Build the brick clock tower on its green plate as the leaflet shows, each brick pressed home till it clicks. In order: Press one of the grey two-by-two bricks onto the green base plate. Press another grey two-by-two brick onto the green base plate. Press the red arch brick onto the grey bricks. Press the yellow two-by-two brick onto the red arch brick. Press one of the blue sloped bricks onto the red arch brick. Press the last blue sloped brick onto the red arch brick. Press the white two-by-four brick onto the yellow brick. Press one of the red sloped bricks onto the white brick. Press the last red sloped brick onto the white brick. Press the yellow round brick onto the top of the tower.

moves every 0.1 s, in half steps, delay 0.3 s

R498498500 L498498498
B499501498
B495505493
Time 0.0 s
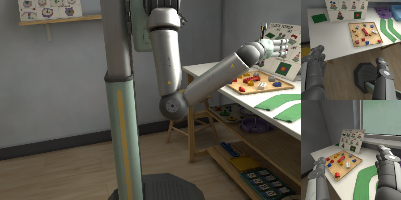C519 R613558560550507586586502449126t500425645i523574647m500574647r477574647e515590487 L544544701566573485491488401126t500576645i523426647m500426647r477426647e537439680

B491510487
B486516480
B482521473
B478526466
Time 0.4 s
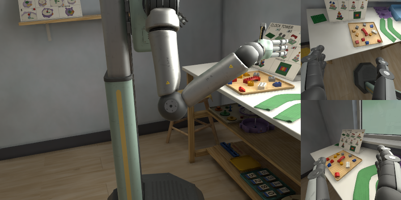C519 R612558559551507585586502448126t500425645i523574647m500574647r477574647e513590488 L545544701566574484490488401126t500576645i523426647m500426647r477426647e537439680

B474530460
B470534455
B468538451
B465542445
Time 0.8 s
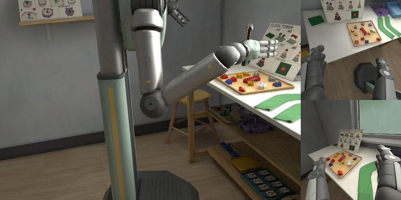C519 R601558558559507581581502441126t500425645i523574647m500574647r477574647e498590495 L547544706564573479481488403126t500576645i523426647m500426647r477426647e537439684

B462546440
B460549437
R498498502 B459551435
B457553432
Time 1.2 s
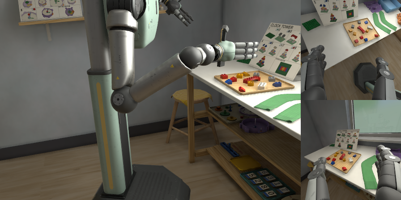C519 R582558558571507570570502429126t500425645i523574647m500574647r477574647e472590511 L551544712560573469466488407126t500576645i523426647m500426647r477426647e538439693

B456554430
B455555429
B455556428
L500500502 B455556428
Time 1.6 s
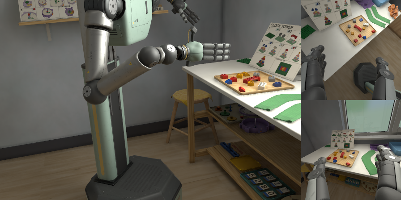C519 R557558563584507554554502416126t500425645i523574647m500574647r477574647e440590539 L559544720553573457448488416126t500576645i523426647m500426647r477426647e542439703

B455555429
B456554430
B457552432
B459550436
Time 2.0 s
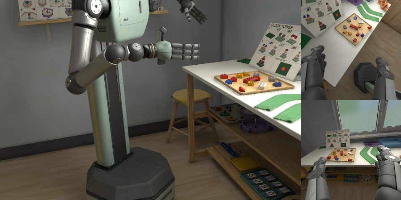C519 R533558574594507535535502406126t500425645i523574647m500574647r477574647e413590575 L569544727542573447431488429126t500576645i523426647m500426647r477426647e548439713

B461547439
B464544443
B466541447
B470536453
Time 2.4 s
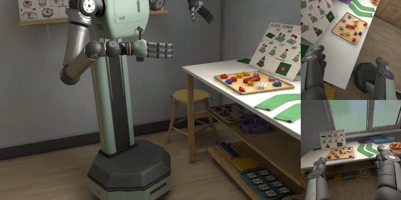C519 R512558588599507515515502401126t500425645i523574647m500574647r477574647e395590614 L578544731530573439418488445126t500576645i523426647m500426647r477426647e556439722

R498500500 B472532457
B476528463
B480523469
B484518475
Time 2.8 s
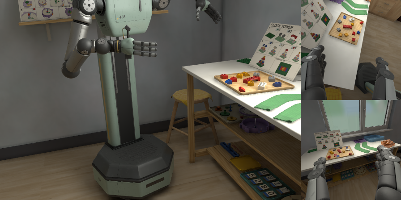C519 R499558602600507499499502400126t500425645i523574647m500574647r477574647e387590647 L587545732520573435410488458126t500576645i523426647m500426647r477426647e564439727

B488513483
B492509489
hold
hold
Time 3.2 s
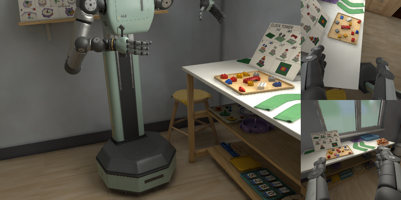C519 R493558611599507490490502400126t500425645i523574647m500574647r477574647e385590668 L592545733514573434407488466126t500576645i523426647m500426647r477426647e568439729

hold
hold
hold
hold
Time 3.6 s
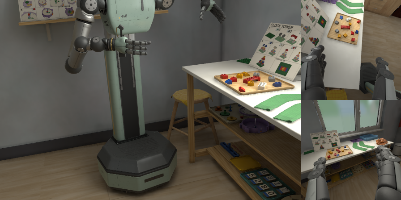C519 R492558612599507489489502401126t500425645i523574647m500574647r477574647e385590672 L592544732514573433406488468126t500576645i523426647m500426647r477426647e569439730

Li500498499r500498499
Li500491496r500491496
Li500483491r500483491
Li500481489r500481489
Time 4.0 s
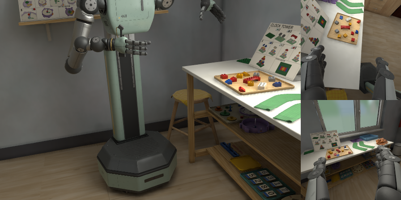C519 R492558612599507489489502401126t500425645i523574647m500574647r477574647e385590672 L592544733514573433406488468126t500576645i523426647m500426647r477426647e569439730

Li500480487r500480487
Li500486490r500486490
Li500491493r500491493
hold
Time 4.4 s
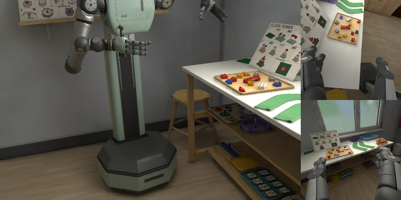C519 R492558612599507489489502401126t500425645i523574647m500574647r477574647e385590672 L592544732514573433406488468126t500576645i523409638m500426647r477409638e569439730

hold
L503502494500502500500t500496500m500504500e496498500
L512508485502506498500t500493500m500507500e492494501
L523516470502512498500t500490500m500510500e487490507
L535524457504518498500t500489500m500510500e489490511
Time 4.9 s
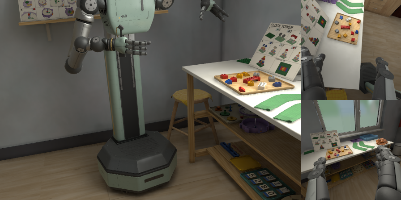C519 R492558612599507489489502401126t500425645i523574647m500574647r477574647e385590672 L592544733514573433406488468126t500576645i523399631m500426647r477399631e569439730

L546532445504520496500t500490500m500511500e506506497
L553538435505520494500t500492500m500511500e526522479
L556544429504520496500t500494500m500511500e535532472
L556544429504520496500t500495500m500511500e537536472
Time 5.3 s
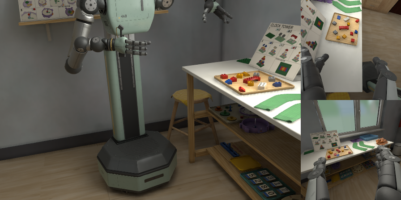C519 R492558612599507489489502401126t500425645i523574647m500574647r477574647e385590672 L597548726508574434404489476112t500566645i523399630m500436647r477399630e568438732

L554546431503520494500t500494499m500511500e537538472
L551546433503520494500t500493499m500511500e539542474
L551548433503520494500t500492499m500511500e540550464
L551550435503518494500t500491500m500512500e540556462
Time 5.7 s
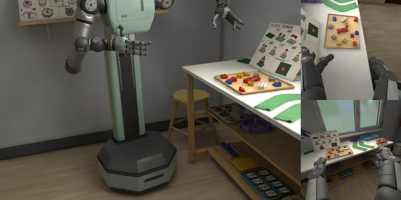C519 R492558612599507489489502401126t500425645i523574647m500574647r477574647e385590672 L609558711500576435401492491091t500558646i523399630m500449647r477399630e574444727

L551554433504518496500t500491500m500511500e539558470
L551554435502520496500t500491500m500505500
L549556439503520494500t500491500m500504500
L547558441503518494500t500491500e534574467
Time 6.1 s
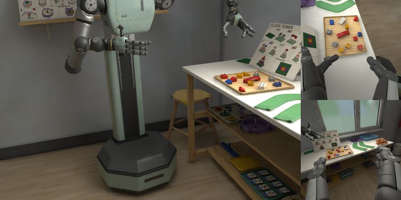C519 R492558612599507489489502401126t500425645i523574647m500574647r477574647e385590672 L621569696493578438400496506071t500550645i523399630m500462647r477399630e583455720

L545562440501518494500t500490500e532588461
L542568442501520494500t500497500i500499499m500507499r500499499e530598463
L538574446503520494500t500487498i500501501m500522494r500501501e526606467
L533576455501520494500t500498500i500499499m500499500r500499499e522610480
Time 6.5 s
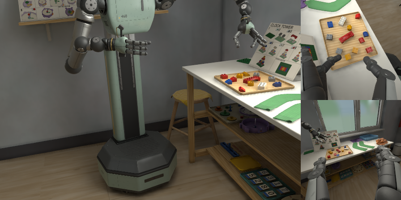C519 R492558612599507489489502401126t500425645i523574647m500574647r477574647e385590672 L633581682486580441402498521055t500541645i523399630m500468647r477399630e592469715

L521570468501518494500t500496499m500499500e517604488
L512560481501516494500t500501500i500498498m500488502r500498498e512588497
L503542490500512496500
L500524498500508498500i500497497r500497497
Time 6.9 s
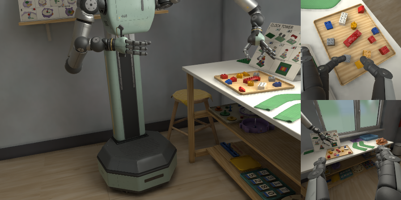C519 R492558612599507489489502401126t500425645i523574647m500574647r477574647e385590672 L642598670480581445407501536033t500532644i523399631m500481644r477399631e598492709

L498508502
hold
hold
hold
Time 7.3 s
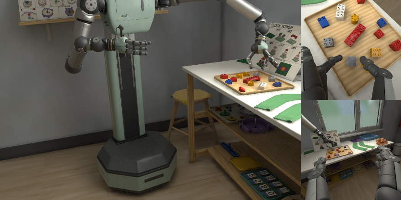C519 R492558612599507489489502401126t500425645i523574647m500574647r477574647e385590672 L644608668476582448411503545044t500532644i523400631m500470646r477400631e600506709

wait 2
L496496500
hold
L496496502
L496496502
hold
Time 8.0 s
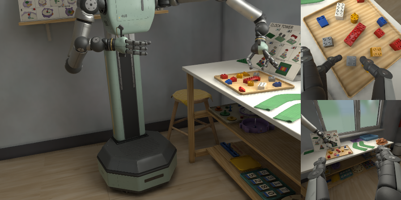C519 R492558612599507489489502401126t500425645i523574647m500574647r477574647e385590672 L644608668477582448411503545045t500532644i523400631m500470646r477400631e600506709

hold
L499512506t500497500i500498498m500503500r500498498
L501528510500498498500t500496500m500504500
L501536510e500542498
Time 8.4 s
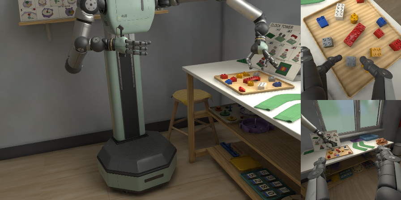C519 R492558612599507489489502401126t500425645i523574647m500574647r477574647e385590672 L644608668477582448411503545045t500532644i523400631m500470646r477400631e600506709

L497534506t500496500m500504500
L496524504t500496500m500504500
L498512502t500496501m500504501
L498504502t500496501m500504501
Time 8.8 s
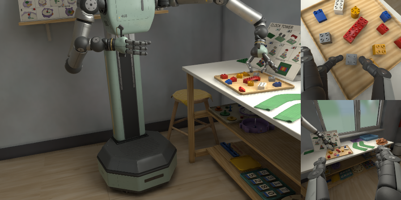C519 R492558612599507489489502401126t500425645i523574647m500574647r477574647e385590672 L644614669478582448410504544038t500529644i523400632m500473646r477400632e600511709

Lt500496500m500504500
Lt500495500m500505500e500510496
Lt500494498m500509497
Lt500482493i500500499m500528488r500500499
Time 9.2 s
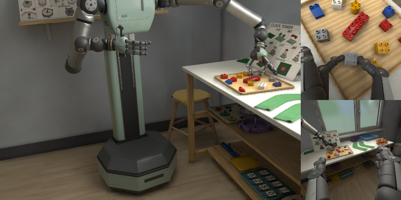C519 R492558612599507489489502401126t500425645i523574647m500574647r477574647e385590672 L644617670478582447410504544030t500525645i523400632m500477647r477400632e600515710

L498494500t500471486i500503502m500543475r500503502
L498486502t500467483i500506504m500547470r500506504
L495474506i500505504r500505504
L488454515500496500500i500503502m500547470r500503502
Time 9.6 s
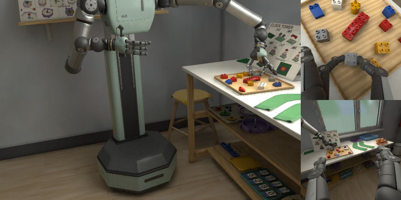C519 R492558612599507489489502401126t500425645i523574647m500574647r477574647e385590672 L644617669478582448410504544026t500523645i523402633m500479646r477402633e600516709

L481438526498492500500i500501501r500501501
L471428545498488500500
L463428566500482500500i500502501r500502501e483402490
L459434580500480500500e485398510
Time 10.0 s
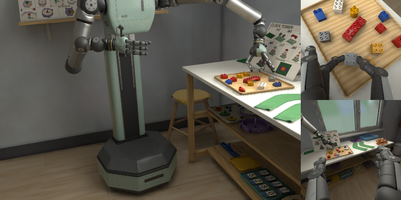C519 R492558612599507489489502401126t500425645i523574647m500574647r477574647e385590672 L643610672479582447409504542024t500522644i523410639m500480646r477410639e599510707

L456444590500478500500e489404531
L460454594500478500500i500503502r500503502e494426540
L466462597500480502500i500504502r500504502e497440548
L471470604502480502500e502450559
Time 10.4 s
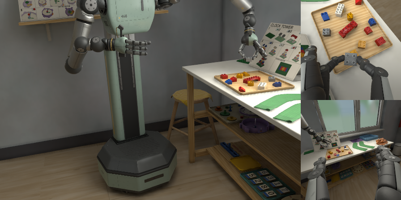C519 R492558612599507489489502401126t500425645i523574647m500574647r477574647e385590672 L635596686487582444404505529024t500522644i523412640m500480646r477412640e595489705

L477474606502480500500e503456569
L485478607500480500500i500503501r500503501e504468573
L493484606500480502500i500504502r500504502e507484567
L507490605500478502500e511500566
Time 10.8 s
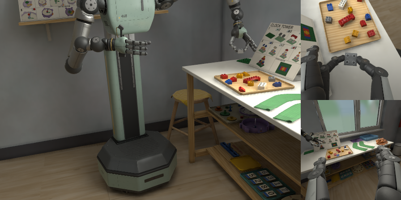C519 R492558612599507489489502401126t500425645i523574647m500574647r477574647e385590672 L629589707496582443401504513024t500522644i523416643m500480646r477416643e594475716

L521496603500478500500i500504502m500547469r500504502e509500581
L534502600500480500500e509508585
L544510595500480500500e512524576
L557518585500478500500
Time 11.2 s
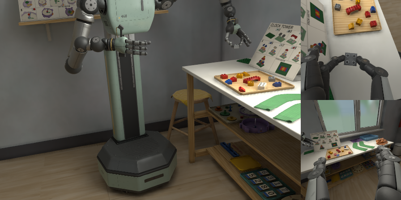C519 R492558612599507489489502401126t500425645i523574647m500574647r477574647e385590672 L629586730505582443400504497024t500522644i523420644m500480646r477420644e596470731

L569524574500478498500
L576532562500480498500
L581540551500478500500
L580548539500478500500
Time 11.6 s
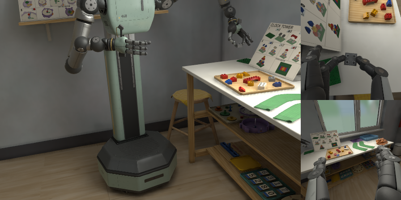C519 R492558612599507489489502401126t500425645i523574647m500574647r477574647e385590672 L640589750513582444402503482024t500522644i523422645m500480646r477422645e599475749

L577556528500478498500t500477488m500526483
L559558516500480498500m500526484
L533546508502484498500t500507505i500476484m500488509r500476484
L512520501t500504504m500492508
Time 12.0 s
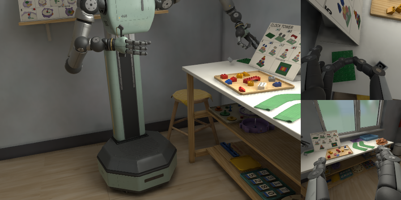C519 R492558612599507489489502401126t500425645i523574647m500574647r477574647e385590672 L658600761521582446406503467000t500511640i523422645m500500637r477422645e601488762

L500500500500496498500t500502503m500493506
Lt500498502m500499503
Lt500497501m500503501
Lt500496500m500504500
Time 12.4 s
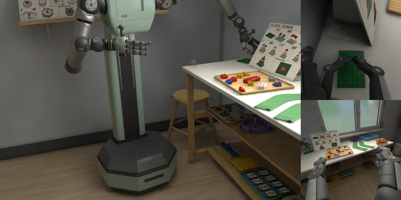C519 R492558612599507489489502401126t500425645i523574647m500574647r477574647e385590672 L665608762527582449409503458003t500514644i523403633m500493645r477403633e601496768

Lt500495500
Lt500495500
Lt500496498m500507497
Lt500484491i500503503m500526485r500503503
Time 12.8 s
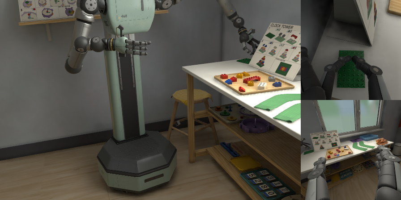C519 R492558612599507489489502401126t500425645i523574647m500574647r477574647e385590672 L665608763527582449410503457000t500511645i523398630m500495647r477398629e601496768

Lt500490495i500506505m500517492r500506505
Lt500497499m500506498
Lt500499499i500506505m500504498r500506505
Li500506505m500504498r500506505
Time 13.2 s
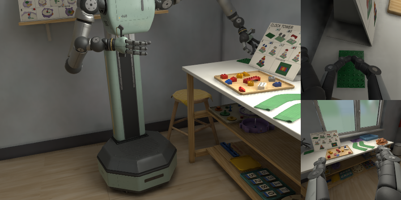C519 R492558612599507489489502401126t500425645i523574647m500574647r477574647e385590672 L665608762527582449410503457000t500508644i523399630m500496646r477399630e601496767

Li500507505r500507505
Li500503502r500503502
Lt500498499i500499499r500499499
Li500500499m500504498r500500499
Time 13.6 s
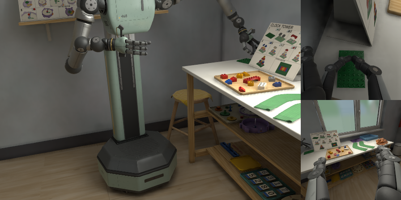C519 R492558612599507489489502401126t500425645i523574647m500574647r477574647e385590672 L665608762527582449410503457000t500510645i523406636m500496647r477406636e601496767

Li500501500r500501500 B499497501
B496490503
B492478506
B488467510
